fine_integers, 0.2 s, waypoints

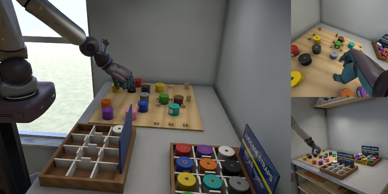R 491 58 87, 6 33 -94, 98 -18 0, 30, tips 15 16 124, 15 78 126, 7 44 74, -10 40 66, -21 39 59. Base. Camera 576 -857 455, 1 91 -41, 100 0 2
49084,5789,8723,-22239,-18520,-3842,2982,1503,1595,12426,1469,7788,12560,655,4366,7443,-1016,3985,6590,-2129,3892,5944,0,0,0

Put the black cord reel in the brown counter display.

50053,13032,8767,-19788,-20692,-3482,2992,1495,1623,12424,1471,7823,12562,657,4370,7368,-1022,3977,6588,-2154,3888,5946,0,3,0
